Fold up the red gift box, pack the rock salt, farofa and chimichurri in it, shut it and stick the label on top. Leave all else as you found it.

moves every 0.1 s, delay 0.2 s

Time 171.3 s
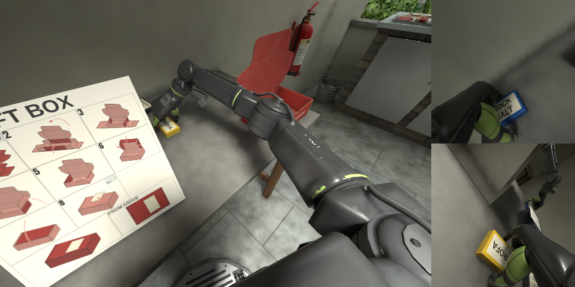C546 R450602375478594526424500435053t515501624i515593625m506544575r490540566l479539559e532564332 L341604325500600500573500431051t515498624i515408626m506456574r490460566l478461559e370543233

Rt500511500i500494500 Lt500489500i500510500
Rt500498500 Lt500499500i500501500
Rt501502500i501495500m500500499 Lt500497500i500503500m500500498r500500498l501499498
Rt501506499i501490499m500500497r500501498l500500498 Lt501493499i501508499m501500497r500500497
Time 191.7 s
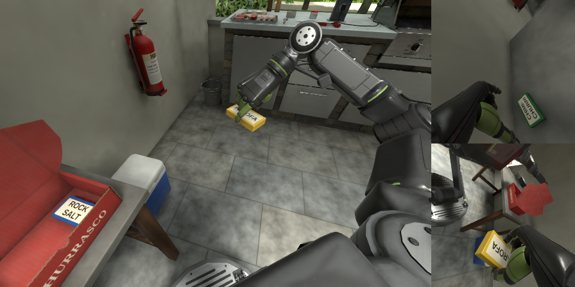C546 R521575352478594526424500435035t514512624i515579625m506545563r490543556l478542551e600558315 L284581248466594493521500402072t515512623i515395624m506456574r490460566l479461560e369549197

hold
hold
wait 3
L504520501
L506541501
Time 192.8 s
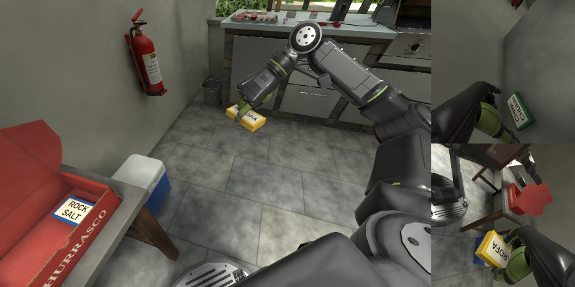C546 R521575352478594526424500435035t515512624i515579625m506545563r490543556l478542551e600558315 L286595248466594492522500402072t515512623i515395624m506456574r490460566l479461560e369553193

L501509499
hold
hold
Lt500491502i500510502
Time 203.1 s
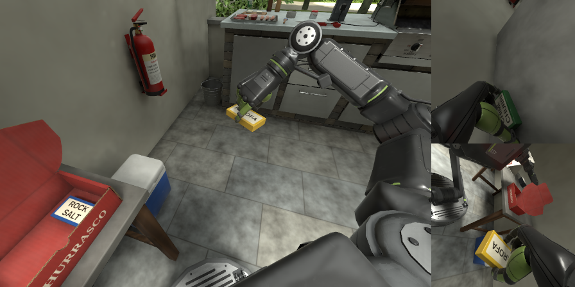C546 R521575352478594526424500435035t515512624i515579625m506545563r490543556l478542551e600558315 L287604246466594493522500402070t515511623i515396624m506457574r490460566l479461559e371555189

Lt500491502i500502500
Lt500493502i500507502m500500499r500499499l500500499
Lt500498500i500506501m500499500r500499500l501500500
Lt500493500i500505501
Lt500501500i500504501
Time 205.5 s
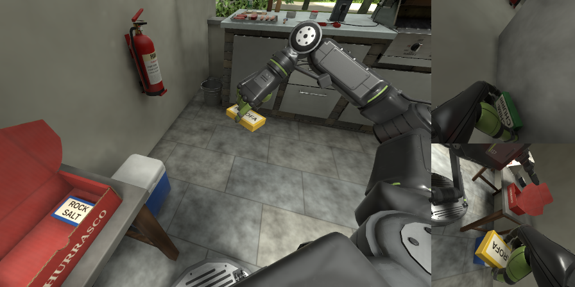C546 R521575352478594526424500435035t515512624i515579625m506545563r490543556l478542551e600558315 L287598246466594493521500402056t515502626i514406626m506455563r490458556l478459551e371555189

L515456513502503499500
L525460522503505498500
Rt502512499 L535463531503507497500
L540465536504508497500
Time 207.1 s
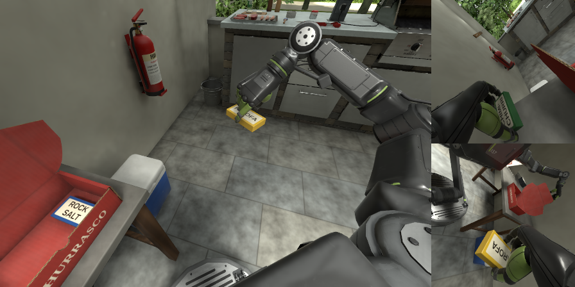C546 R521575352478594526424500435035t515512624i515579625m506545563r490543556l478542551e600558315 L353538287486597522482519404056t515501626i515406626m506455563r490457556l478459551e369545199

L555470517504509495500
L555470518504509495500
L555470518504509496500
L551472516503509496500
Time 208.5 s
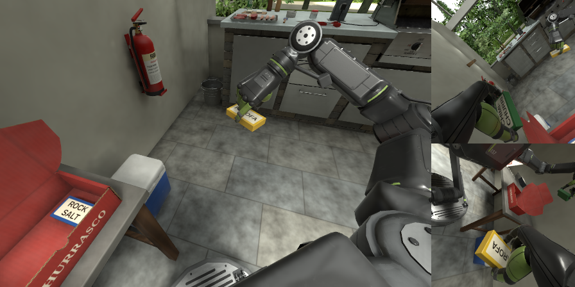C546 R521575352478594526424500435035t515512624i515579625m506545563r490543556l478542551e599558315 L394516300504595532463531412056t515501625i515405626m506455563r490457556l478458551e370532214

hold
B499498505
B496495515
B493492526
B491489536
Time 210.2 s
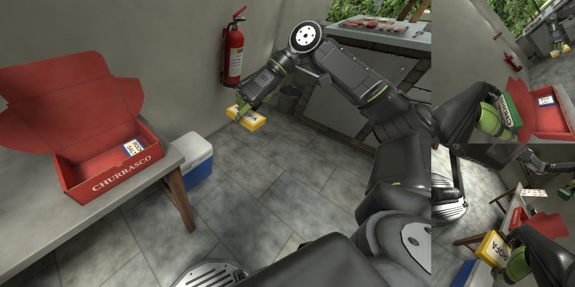C546 R521575352478594526424500435035t515512624i515579625m506545563r490543556l478542551e598558318 L394516300504595532463531413056t517501626i515405626m506455563r490457556l478458551e372532211

B485480563
B486482556
B488485547
B491488538
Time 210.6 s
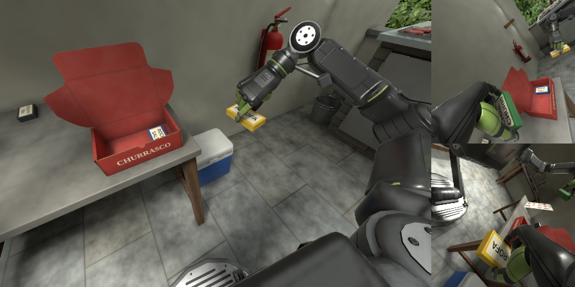C546 R521575352478594526424500435035t515512624i515579625m506545563r490543556l478542551e599558317 L394516300504595532463531412056t517501626i515405626m506455563r490457556l478458551e371532212

Lt498491501 B493491528
B495494518
B498497508
hold
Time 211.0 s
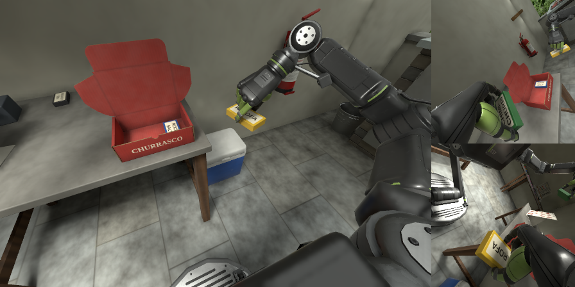C546 R521575352478594526424500435035t515512624i515579625m506545563r490543556l478542551e599558315 L394516300504595532463531412056t516501626i515405626m506455563r490457556l478458551e370532214

L499500500
hold
hold
hold
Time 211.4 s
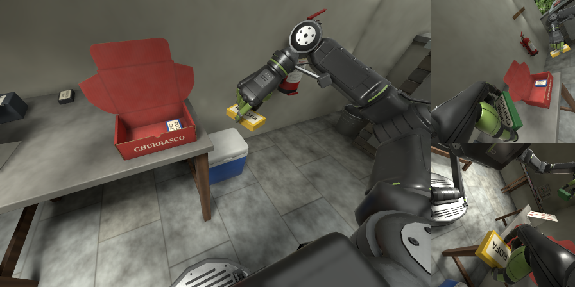C546 R521575352478594526424500435035t515512624i515579625m506545563r490543556l478542551e599558315 L394516300504595532463531412056t515501626i515405626m506455563r490457556l478458551e370532214

R472500501500503501500 Lt501491501
R443502503499506502500
R430503503499507502500
R430502503499508502500e456498526
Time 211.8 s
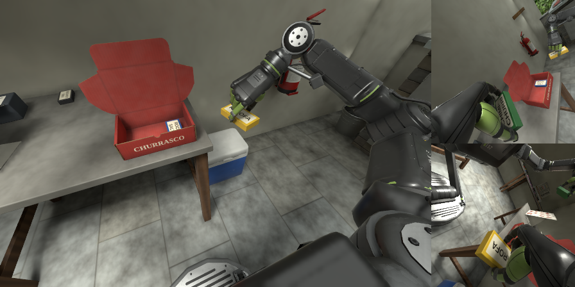C546 R513575353478594526422499437035t515512624i515579625m506545563r490543556l478542551e597559317 L394516300504595532463531412056t515501626i515405626m506455563r490457556l478458551e369532215

R431501502499508502500
R433501502500507502500
R432502502500507502500
R431502503499508503500
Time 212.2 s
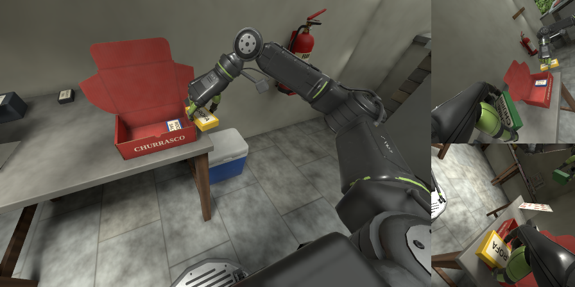C546 R480577355479594527415496447035t515512624i515579625m506545563r490543556l478542551e573559330 L394516300504595532463531412056t516501626i515405626m506455563r490457556l478458551e370531214

R432502503499508503500e445495509
R433503503500507502500e442493505
R432502502500507502500e441492500
R437502502500507502500
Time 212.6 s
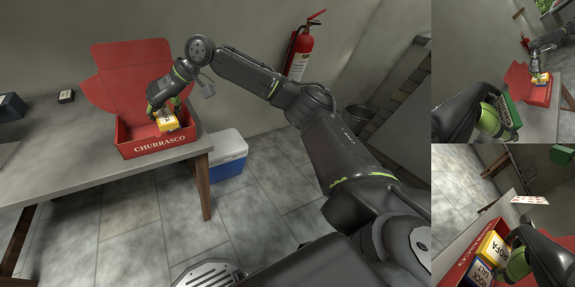C546 R454578356480594527411494456035t515512624i515579625m506545563r490543556l478542551e555558334 L394516300504595532463531412056t516501626i515405626m506455563r490457556l478458551e370532214

R461500501500505502500
R487500500
hold
R502498499501500501500
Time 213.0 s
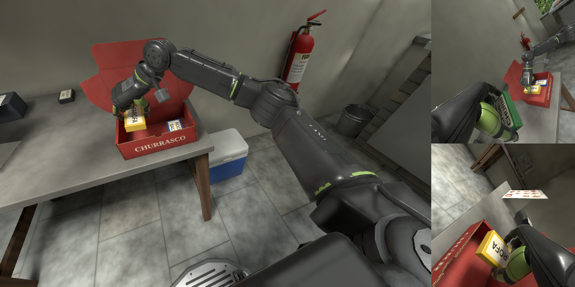C546 R433580357481594528407492463035t515512624i515579625m506545563r490543556l478542551e533555333 L394516300504595532463531412056t516501626i515405626m506455563r490457556l478458551e371532214

hold
hold
R501499500
hold
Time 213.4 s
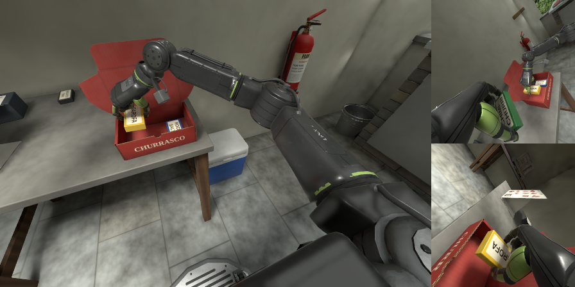C546 R433579357480594529407492463035t515512624i515579625m506545563r490543556l478542551e533555333 L394516300504595532463531412056t516501626i515405626m506455563r490457556l478458551e370532214

R500508498
R497524494
R496536493
R498537496
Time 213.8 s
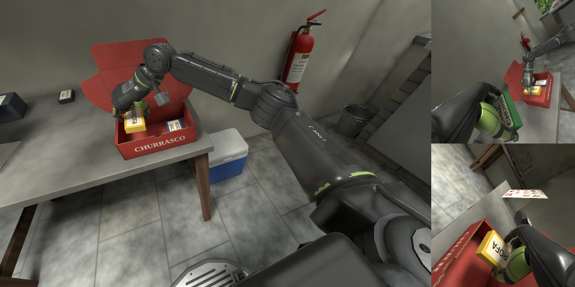C546 R433582357480594529407491463035t515512624i515579625m506545563r490543556l478542551e533556333 L394516300504595532463531412056t516501626i515405626m506455563r490457556l478458551e370532214

R501533499
R502526499
R502517499
R502508499
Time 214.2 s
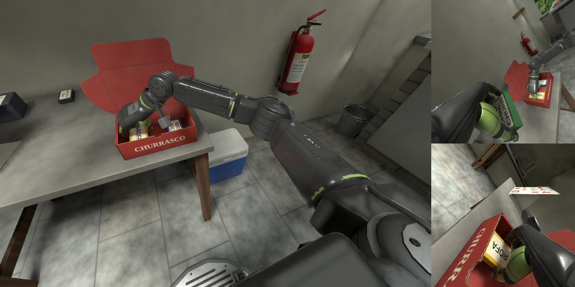C546 R432598356480594529407492463035t515512624i515579625m506545563r490543556l478542551e534565333 L394516300504595532463531412056t516501626i515405626m506455563r490457556l478458551e370532214

R501502500t500506500i500494500
R502500500t501500500i500499500
Rt500498500i500502500
Rt500496500i500503500
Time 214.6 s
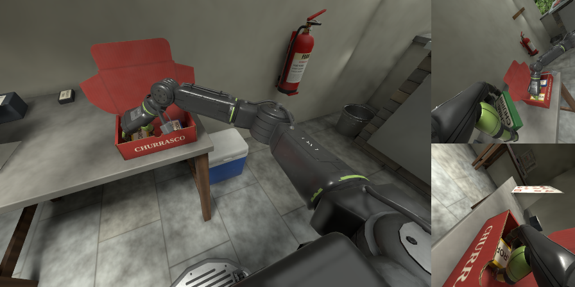C546 R432602356480594529407492463036t515511624i515580626m506545563r490543556l478542551e534568332 L394516300504595532463531412056t516501626i515405626m506455563r490457556l478458551e370532214

Rt500497500
Lt499490501
R502499500t500496500i500504500m500499504r500498504l501498502
Rt501497500m500499506l501497503
Rm500500506r500498507l500498505
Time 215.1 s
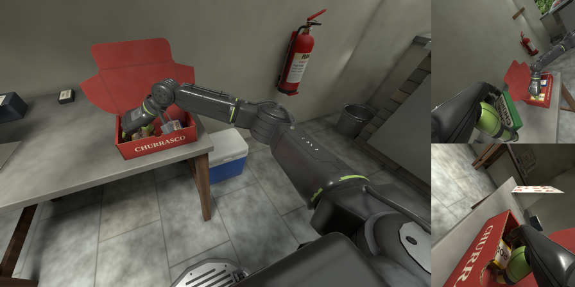C546 R432602356480594529407492463041t514508624i515583626m506545563r490543556l478542551e534568332 L394516300504595532463531412056t515501626i515405626m506455563r490457556l478458551e370532214

Rm500500506
Rt501498500i500502500m500500505r500500503l500500502
Rm500500504r500500502l501500502
Rt501498500r500500502
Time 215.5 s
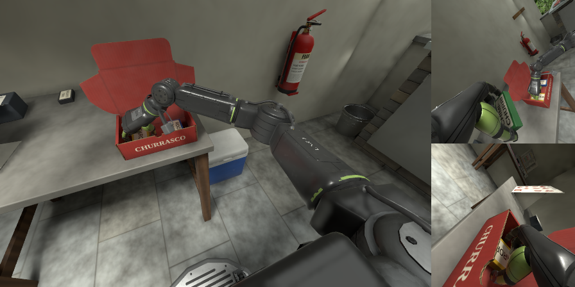C546 R432602356480594529407492463044t515506624i515586626m506544570r490540562l478539556e534568332 L394516300504595532463531412056t515500626i515405626m506455563r490457556l478458551e370532214

Rr500500502l501500502
Rt500502500i500499500l500500502
Rt500507500i500494500m500500499r500500499l500501500
Rt501512500i501489500m500500497r500500497l500500497
R501487500t500499500i500503500m500500501r500500501l500500501e501492501 L510508509499497501500
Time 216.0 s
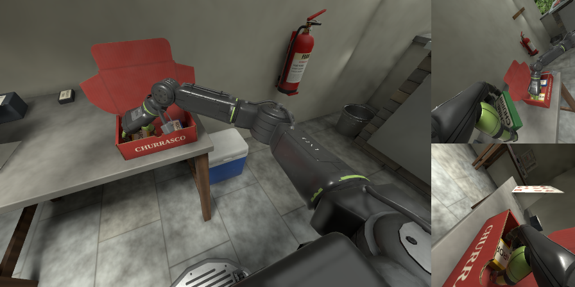C546 R432602356480594529407492463043t515507624i515585626m506544573r490541565l479539559e534568332 L394516300504595532463531412056t515500626i515405626m506455563r490457556l478458551e370532214

R501467500t500495500e497479503 L524526526496490503500
R504456500t500493500i500507499r500500502l500500502 L533536536494487505500t501491501
R505472500t500497500i500502500r500500501 L524523523497491504500
R503491500t500499500 L509506507
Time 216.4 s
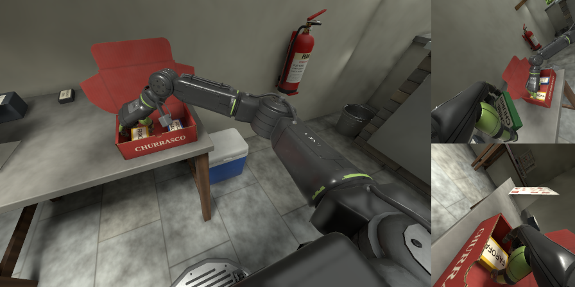C546 R432593356480594529407492463044t515507625i515587626m506544574r490540566l478539559e534564333 L400524307499596528471526408056t515500626i515405626m506455563r490457556l478458551e371531217

Rt500501500i500499500
R500498498
hold
hold
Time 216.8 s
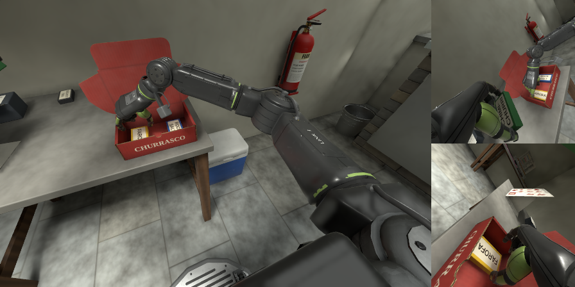C546 R433588356480594529407492463046t515505625i515588626m506544574r490540566l478539559e534560333 L404528311495596526475524406056t515501626i515405626m506455563r490457556l478458551e371529221

R510484500 L517516517498494502500
R521471499 L531534534495487504500
R539473499 L539542542493485506500
R554485499 L538541541494485506500
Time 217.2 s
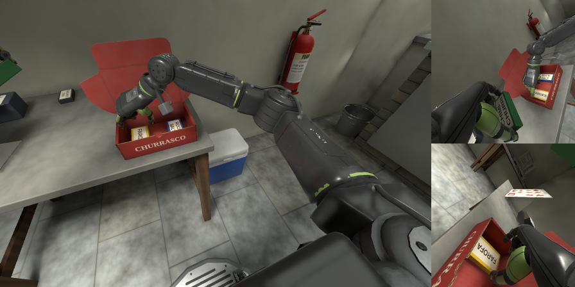C546 R435584356480593529407492463045t515506625i515587625m506544574r490540566l478539559e536559334 L408533316492597524480522404056t515501626i515405626m506455563r490457556l478458551e372529223

R563492498e557501499 L537541540495485505500e527486552
R567495497e561501494 L536540540495485505500e533488555
R568495497 L535540540494485505500e540493558
R568495498 L535541540494485505500e546499558
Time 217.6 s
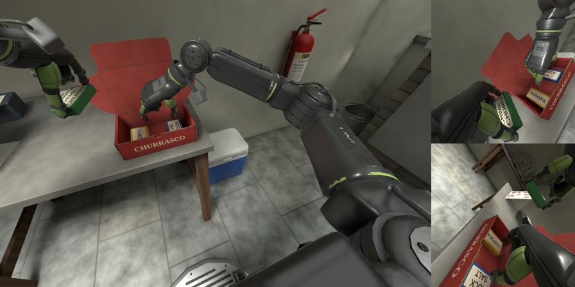C546 R462578355480593529407491463045t515506625i515587625m506544574r490540566l478539559e561558333 L424553335479597509504510401056t515501626i515405626m506455563r490457556l478458551e384521251

R568496498 L535542540495485505500e553506557
R567496497 L534540540495486505500e558512553
R567496497500500499500 L532537537495487505500
R567495497 L527532531496488504500
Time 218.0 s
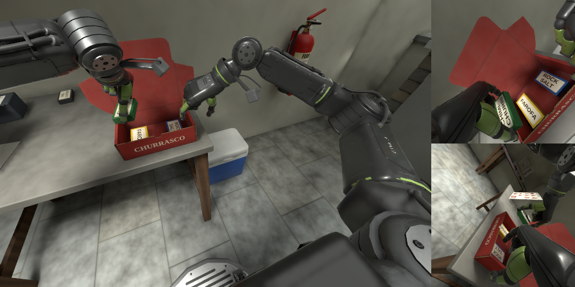C546 R491577354479593529407491463045t515506625i515587625m506544574r490540566l478539559e586559324 L439572353471596495525502403056t515501626i515405626m506455563r490457556l478458551e406523275

R568495496 L516519518498492503500
R562496496 L504505505
R537496497
R512498499
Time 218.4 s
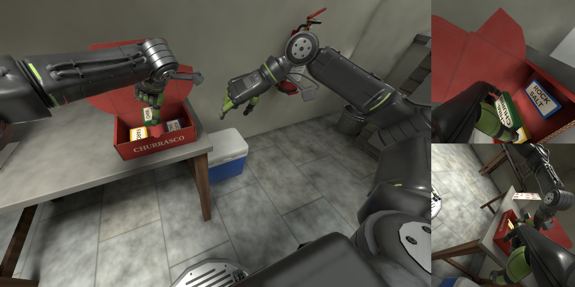C546 R519575352479593529407491463045t515506625i515587625m506544574r490540566l478539559e604558309 L446581361467594487537500407056t515501626i515405626m506455563r490457556l478458551e421529285

hold
R499500500
hold
hold
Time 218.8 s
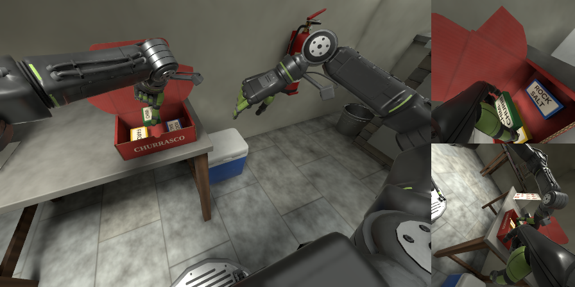C546 R522575353480594529407491463045t515506625i515587625m506544574r490540566l478539559e607558307 L446581361468594487536500407056t515501626i515405626m506455563r490457556l478458551e421529285

R499498498
R498498498 L499497498
hold
hold
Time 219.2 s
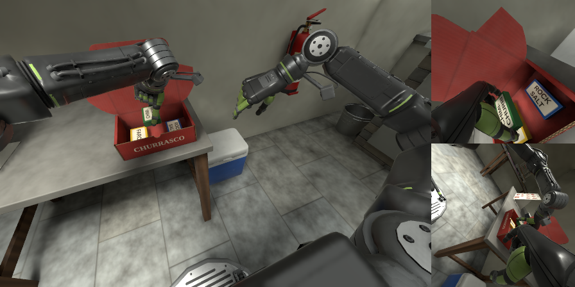C546 R522575353480594529407491463045t515506625i515587625m506544574r490540566l478539559e606558307 L446580361468594487536500407056t515501626i515405626m506455563r490457556l478458551e421529285

hold
L501517499
L503534499500499500500
L502540498
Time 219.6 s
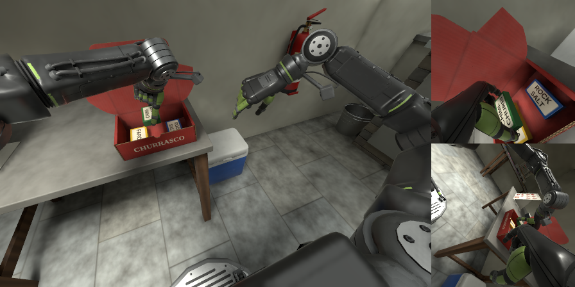C546 R522575353480594529407491463045t515506625i515587625m506544574r490540566l478539559e606558307 L446583361468594488536500407056t515501626i515405626m506455563r490457556l478458551e421530285

L500534499e501515504
L499528499e501512503
L500521498e502510503
L500511498
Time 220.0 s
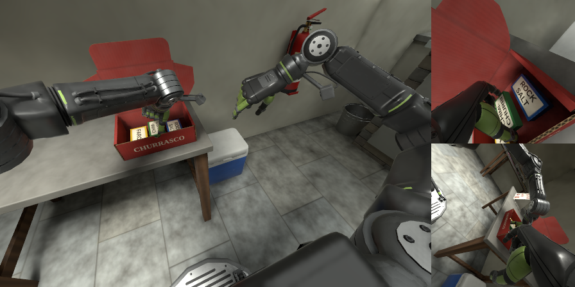C546 R522575352480594529407491463045t515506625i515587625m506544574r490540566l478539559e606558307 L447597361468594487537500407056t515501626i515405626m506455563r490457556l478458551e421536287

Lt499493501i500506501
Lt500498500i500502500
L499499499t500501500i500499500
Lt500503500i500498500
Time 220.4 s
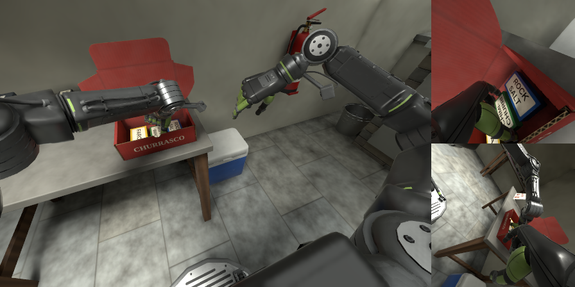C546 R522575352480594529407491463045t515506625i515587625m506544574r490540566l478539559e606558307 L447602361468594487537500407056t515501625i515404626m506455563r490457556l478458551e421539288

Lt500502500
hold
Li500498500m500501503r500502502l500501502
Lt500502500i500497500m500500506r500501504l501503503
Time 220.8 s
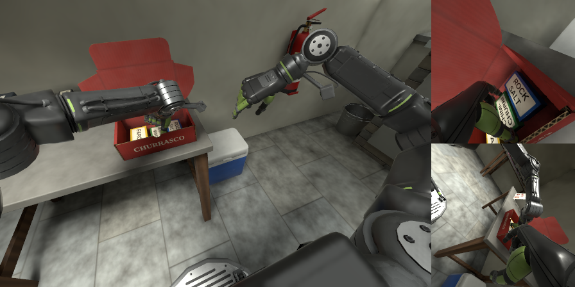C546 R522575352480594529407491463045t515506625i515587625m506544574r490540566l478539559e606558307 L447602361468594487537500407060t515504625i515402626m506455563r490457556l478458551e421539288

Lt500503499m500500506r501503505l501502505
Lt500503499m500500506r500501506l501501503
Lm500501505r500500504l500500502
Lm500501504r500499503l500500502
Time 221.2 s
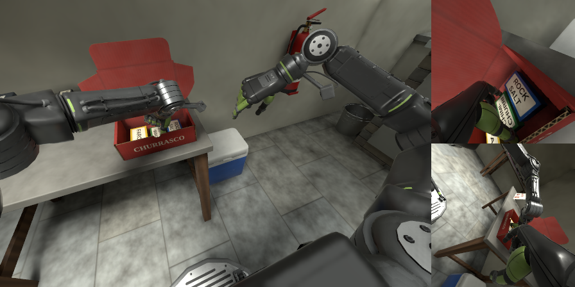C546 R522575352480594529407491463045t515506625i515587625m506544574r490540566l478539559e606558307 L447602361468594487537500407063t515506625i515401626m506455569r490460561l479461555e421539288

Lr500500502
Li500498499r500500502l501500502
hold
L499499499r500500501l500500502
Li500496499l500500501
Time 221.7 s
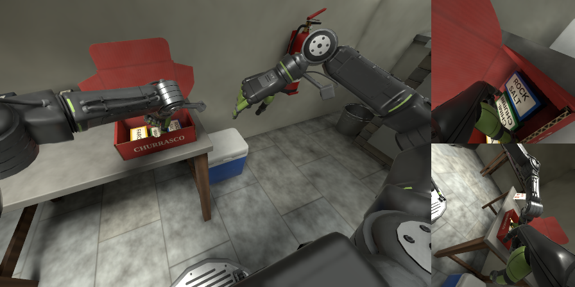C546 R522575352480594529407491463045t515506625i515587625m506544574r490540566l478539559e606558307 L447602361468594487537500407063t515507624i515402626m506457574r490459565l479461558e421539288

Li500495499
hold
R490489503498505501500t500501500i500497500 L500489499i500499500
R473472511494515502500t500506500i500493500m500500498r500500498l501500499e481492521 L500470499i500499500
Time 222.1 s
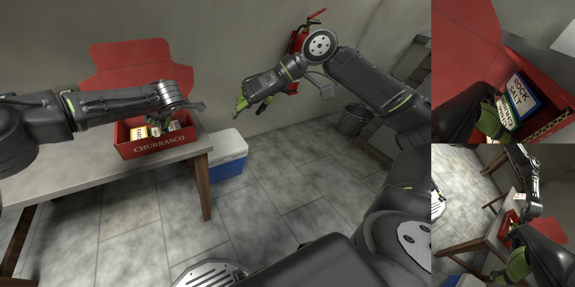C546 R522575352480594529407491463045t515506625i515587625m506544574r490540566l478539559e606558307 L447602361468594487537500407064t515507624i515400626m506457574r490459566l479461559e421539288

R461459517491522504500t500501500i500498500m500499500r500499500l501500500 L498458499500500499500
R457455518490524504500t500506500i500495500m500499499r500500499l500500499 L497456498501500498500
R457455519490524504500t500501500i500502500m500500501r500500501l500500501 L494463496502500495500t500497501i500501501
R458455519491525505500 L489473494504500491500t500492502i500505502m500500499r500500499l500500499
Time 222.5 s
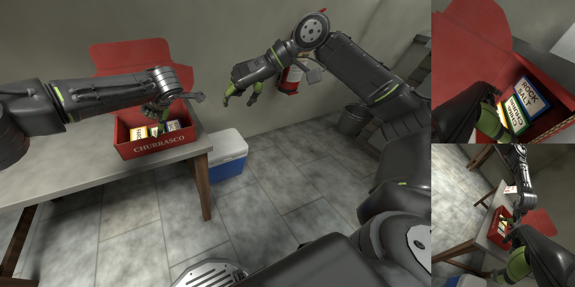C546 R510563358482596524402485487040t515509625i515583625m506543574r490540565l479539559e594553318 L446589361469594487537500407064t515507624i515400625m506457574r490459566l479461559e420532286

R458455518491525505500i500502500 L483484491505500486500t500496500i500503500m500500501r500501500l501500500
R458456518491524504500 L480491489507500482500t500499500m500500501e458501478
R457456518491524504500t500502500i500497500e453465511 L477495489508500481500t500497501i500504501m500500498r500500498l500499499e455505474
R458457518491524504500t500507500i500492500m500500498r500500498l500500498e452463506 L477496489508500480500t500499499i500497498m499500500r500499500l500500501
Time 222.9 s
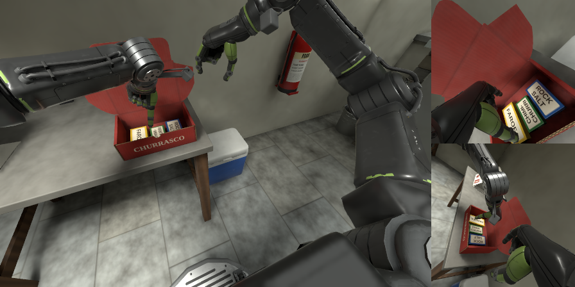C546 R495546365483597516404480520039t515510625i515584625m506544574r490540566l479539560e581545326 L443580359480598492537500407056t515502626i515404627m506457573r490460565l479461559e411530281

R460460518491524505500t500501500i500498500m500499500r499500500l501500500 L477496489507500480500t500500499i500501498m500500501r500500501l500500501
R461467518492523505500t500506499i500495499m500500499r500500499l500500499 L477497489507500481500
R461475517493522505500t500501500i500498500m500500501r500500501l500500501 L477497489508500481500t500499499i500504498
R462483515494521505500t500505500i500494500m500500499r500500499l500500499 L478497489508500480500t500496500i500501499
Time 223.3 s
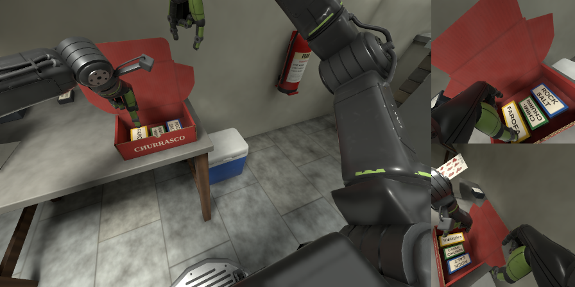C546 R475526374481598507422481559033t515514625i515579625m506543574r490540565l479539559e555527329 L433578355513599505537500407054t515501625i515408627m506457574r490460566l479461560e389536266

R463493513495520505500t500501500i500499500m500500501r500500501l500500501 L477498489508500480500t500496500i500504500
R465502512496518506500t500506499i500494499m500500499r500500499l500500499 L478498489508500481500t500495500
R466508512497516506500t500501500i500498500m500500501r500500501l500500501 L480498490507500482500i500505500
R467513511498516506500t500505500i500494500m500500499r500500499l501500499 L482498492506500483500t500496500i500503500
